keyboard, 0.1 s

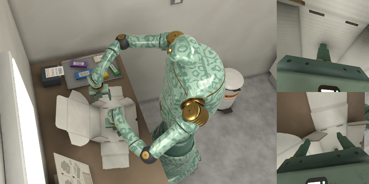R -135 1603 1083, 14 99 1, 98 -14 12, 90. L -51 1689 936, -3 99 17, -99 -1 -12, 0. Base. Camera 1705, 4 81 58, 100 -5 0

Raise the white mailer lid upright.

R> d12 r1 w1 l2 x1
